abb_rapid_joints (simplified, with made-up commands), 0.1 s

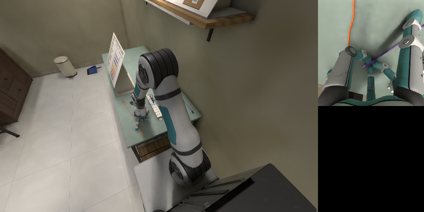R joints -7 33 117 0 30 123, 521 56 -1, 0 0 -100, -44 -90 0, 8, tips 0 -12 132, 108 -35 134, 7 9 132, -7 10 132, -108 -35 134. Torso joints 640. Base. Head -25 51. Camera 11 155 780, 57 -27 -78, -42 -91 0
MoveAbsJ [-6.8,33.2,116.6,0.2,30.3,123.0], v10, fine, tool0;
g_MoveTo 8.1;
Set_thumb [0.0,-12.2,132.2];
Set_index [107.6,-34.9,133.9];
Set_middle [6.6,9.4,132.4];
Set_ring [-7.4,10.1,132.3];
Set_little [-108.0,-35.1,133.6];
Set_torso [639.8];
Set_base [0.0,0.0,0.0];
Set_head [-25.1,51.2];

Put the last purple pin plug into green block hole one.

MoveAbsJ [-6.9,33.4,116.5,0.3,30.4,122.9], v20, fine, tool0;
g_MoveTo 0.0;
Set_thumb [0.0,-9.7,130.9];
Set_index [104.7,-34.3,135.9];
Set_middle [5.5,7.2,131.1];
Set_ring [-5.4,8.0,131.3];
Set_little [-103.5,-33.8,136.6];
